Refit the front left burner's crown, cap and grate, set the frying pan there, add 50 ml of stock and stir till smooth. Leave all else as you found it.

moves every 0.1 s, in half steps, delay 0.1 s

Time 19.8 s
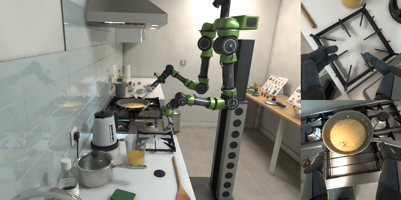C517 R506612720433575504506500600126t500425646i512574647m488574647e617602701 L523643562471586458417499556058t500538636i512463637m488463638e637600597

L522506350503472497500
L520506351503472497500
L518508351507472496500
L513508353509472496500
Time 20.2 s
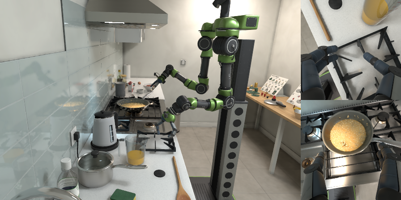C517 R506612720433575504506500600126t500425646i512574647m488574647e617602701 L526644539478587456410499543058t500538636i512463637m488463638e628602597

L504512353517472494500
L495516357523472492500
L483520360531472492500
L474524364539472490500
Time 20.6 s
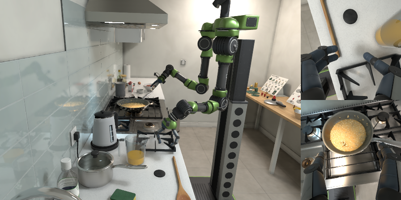C517 R506612720433575504506500600126t500425646i512574647m488574647e617602701 L527646518486591461405499530058t500538636i512463637m488463638e617602590

L465528369545474491500
L461530376549474490500
L463526394545478491500
L470520415537482493500
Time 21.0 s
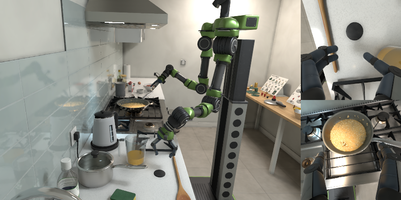C517 R506612720433575504506500600126t500425646i512574647m488574647e617602701 L522652495497599486401499513058t500538636i512463637m488463638e595595563

L483512447524488496500
L493504473514494499500
hold
hold
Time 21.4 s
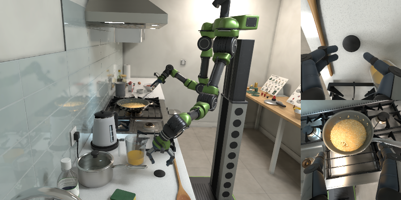C517 R506611719433575504506500600126t500425646i512574647m488574647e617602701 L518655486500600500400500507058t500538636i512463637m488463638e589589553

L502498501
hold
hold
hold
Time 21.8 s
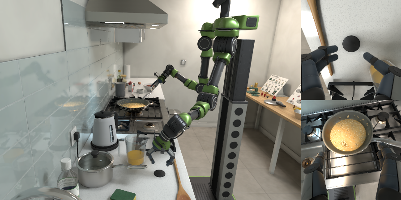C517 R506612720433575504506500600126t500425646i512574647m488574647e617602701 L518654486500600500400500507058t500538636i512463637m488463638e589589552

hold
hold
L501496506
hold
hold
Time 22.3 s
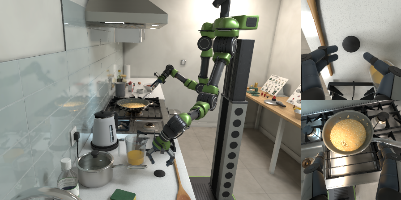C517 R506611720433575504506500600126t500425646i512574647m488574647e617602701 L518654486500600500400500507058t500538636i512463637m488463638e589589552

hold
hold
L502510501500500498500
L501524504499500496500
L501542504499500494500
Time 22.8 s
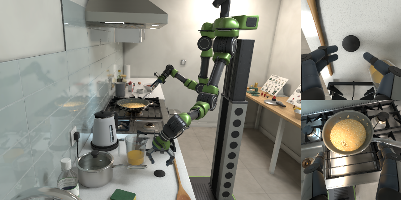C517 R506611720433575504506500600126t500425646i512574647m488574647e617602701 L518655486500600500400500507058t500538636i512463637m488463638e588589552

L499550504498500492500
L500548502
L500540502
L502532501
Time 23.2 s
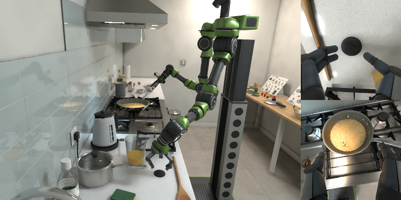C517 R506612720433575504506500600126t500425646i512574647m488574647e617602701 L518663486504600500400504507058t500538636i512463637m488463638e586587551

L502526501
L502520501
L502518501
L502516501
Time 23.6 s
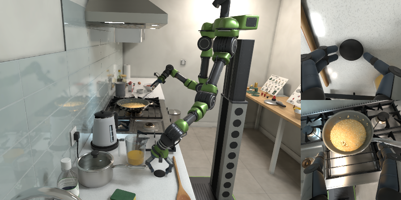C517 R506611720433575504506500600126t500425646i512574647m488574647e617602701 L518667486504600500400504507058t500538636i512463637m488463638e585586550

L502512501
hold
Lt500502501
hold
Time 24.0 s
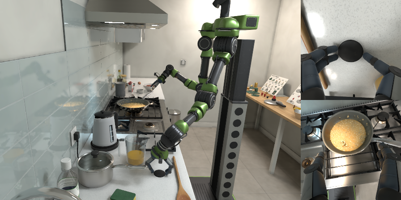C517 R507612720433575504506500600126t500425646i512574647m488574647e617602701 L518668486503600499400503507057t500537635i512463637m488463638e585585549

hold
Lt500496494i500505493m500505493
L504510501
Lt500495495i500505495m500505494
L502504501t500499500i500501500m500499500
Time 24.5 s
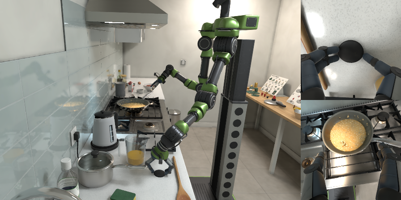C517 R506612720433575504506500600126t500425646i512574647m488574647e617602701 L518669486503600500400503507051t500535631i512466632m488467632e585586549

Lt500497501i500503501m500502501
Lt500496500i500504500m500503500
hold
Lt500495499
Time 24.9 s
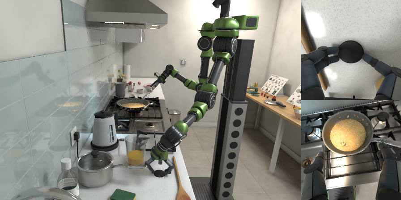C517 R506612720433575504506500600126t500425646i512574647m488574647e617602701 L518669486504600499400504507050t500534631i512466632m488467632e585585549

Li500504499m500503499
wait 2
L505502503
hold
L503500503
L503498503
hold
L503496503
hold
L502494501
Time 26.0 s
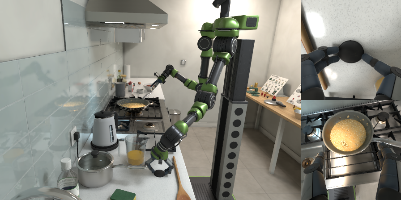C517 R506611720433575504506500600126t500425646i512574647m488574647e617602701 L518669486504600500400504507049t500533630i512466632m488467632e585586549

Lt500495498i500506498m500505498
L502494501t500495497i500506497
Lt500494497m500505498
L502492501
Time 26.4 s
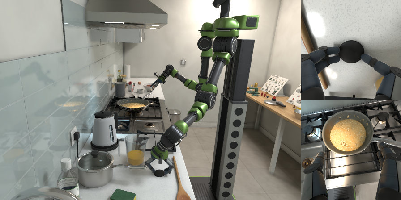C517 R506612720433575504506500600126t500425646i512574647m488574647e617602701 L518669486504600500400504507046t500532630i512468632m488468631e585586549

hold
L502492501
hold
L502492501
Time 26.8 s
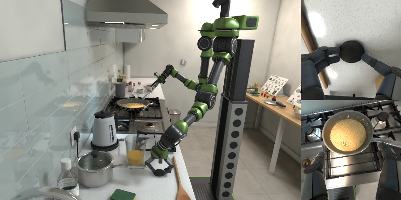C517 R506611720433575504506500600126t500425646i512574647m488574647e617602701 L518668486504600500400504507046t500532629i512468631m488469631e585586550

hold
hold
L500494502
L500494502
